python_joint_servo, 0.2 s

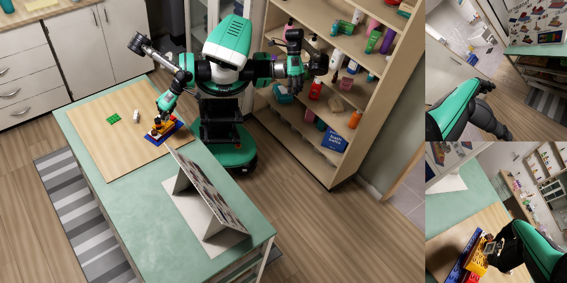R joints 17 133 34 118 101 -97 81, 460 -289 139, -15 -17 -97, 73 -69 1, 16, tips 15 24 124, 15 64 125, 7 45 63, -10 42 56, -22 41 52. L joints 156 61 -70 105 100 -115 46, 420 275 275, 1 0 -100, -100 0 -1, 96, tips 15 12 123, 21 -106 124, 4 -106 125, -13 -107 122, -28 -104 102. Torso joints 76. Base. Camera 1653 -164 1412, -63 5 -78, 6 100 1
right.servo_j([0.290, 2.315, 0.595, 2.068, 1.765, -1.687, 1.410])
right.gripper.move(0.016)
right.move_thumb(0.015, 0.024, 0.124)
right.move_index(0.015, 0.064, 0.125)
right.move_middle(0.007, 0.045, 0.063)
right.move_ring(-0.010, 0.042, 0.056)
right.move_little(-0.022, 0.041, 0.052)
left.servo_j([2.717, 1.072, -1.224, 1.837, 1.742, -1.999, 0.798])
left.gripper.move(0.096)
left.move_thumb(0.015, 0.012, 0.123)
left.move_index(0.021, -0.106, 0.124)
left.move_middle(0.004, -0.106, 0.125)
left.move_ring(-0.013, -0.107, 0.122)
left.move_little(-0.028, -0.104, 0.102)
torso.move(0.076)
base.move(0.000, 0.000, 0.000)

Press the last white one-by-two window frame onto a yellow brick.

right.servo_j([0.278, 2.301, 0.572, 2.113, 1.740, -1.659, 1.451])
right.gripper.move(0.001)
right.move_thumb(0.017, 0.046, 0.118)
right.move_index(0.019, 0.043, 0.118)
right.move_little(-0.021, 0.040, 0.052)
